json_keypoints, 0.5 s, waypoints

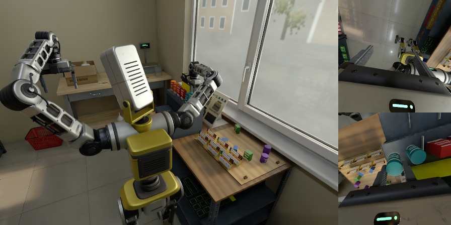R 423 -514 356, 0 0 -100, 100 -6 0, 41. L 271 298 584, 0 0 -100, 0 -100 0, 110. Base. Camera -645 172 874, 80 -37 -48, -42 -91 0
{"right": {"points": [422.9, -514.6, 476.3, 392.5, -512.4, 356.3, 453.4, -516.3, 356.3]}, "left": {"points": [271.4, 297.8, 704.2, 271.5, 232.9, 584.2, 271.5, 362.9, 584.2]}, "base": [0.0, 0.0, 0.000]}

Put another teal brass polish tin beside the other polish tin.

{"right": {"points": [422.5, -513.5, 457.1, 397.5, -511.5, 337.1, 447.2, -515.0, 337.0]}, "left": {"points": [271.5, 298.4, 704.0, 271.5, 233.4, 584.0, 271.5, 363.4, 584.0]}, "base": [0.2, 0.0, 0.000]}
